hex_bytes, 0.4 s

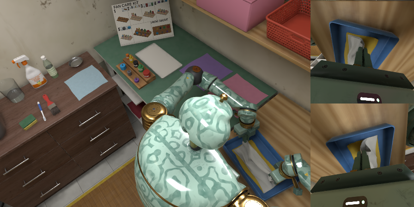R 377 1153 413, -6 99 13, -92 0 -40, 3. L 287 1153 616, 6 99 -15, 92 0 40, 3. Base. Camera 1237, -11 79 61, 99 14 0

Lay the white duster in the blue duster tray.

83867A974800800800FFF84198B979800800800F45800800800
